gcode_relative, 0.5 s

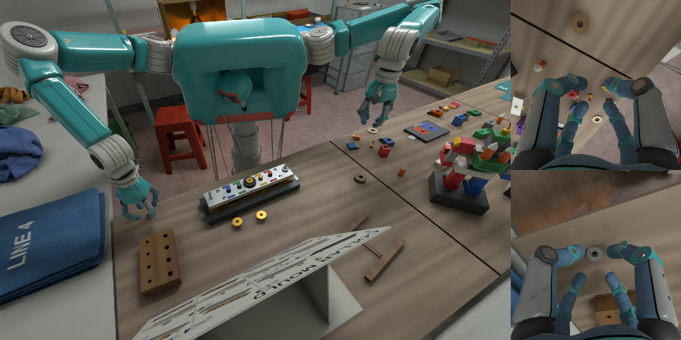R 441 -323 37, -1 1 -100, 67 74 0, 38, tips 0 -26 123, 26 0 123, 0 26 123, -26 0 123. L 308 379 186, -1 0 -100, 7 -100 0, 31, tips 0 22 123, 22 0 123, 0 -22 123, -22 0 123. Base. Camera 896 -35 576, -73 6 -68, 11 99 -3

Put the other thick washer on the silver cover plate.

T1 G91 G1 X-1.0 Y-1.1 Z-22.3 A0.0 B0.0 C0.0 S38.3
T2 G91 G1 X0.0 Y0.0 Z0.0 A0.0 B0.0 C0.0 S30.9
